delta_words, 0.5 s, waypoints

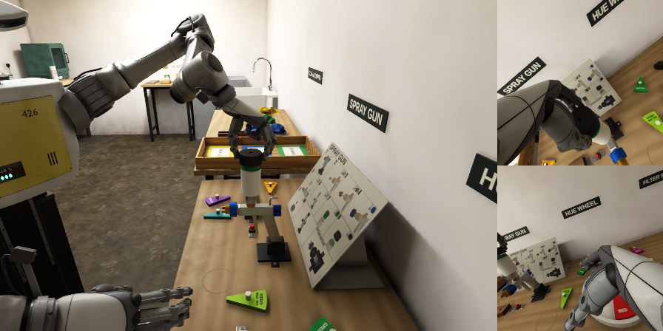R -166 396 362, 34 53 77, 94 -13 -32, 104, tips 9 -10 133, 25 112 135, 6 113 135, -11 113 131. L 4 269 688, 0 100 0, -100 0 2, 53, tips 13 -16 134, 26 -84 136, 6 -85 135, -11 -47 60. Base. Camera 596, 0 40 92, 100 1 0

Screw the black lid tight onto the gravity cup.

R right 0 tipaway 0t500500500i500500500m500500500r500500500 L down 18 away 1 cw 1 close 15t500481497i499510498m500509498r500501500 B500500500
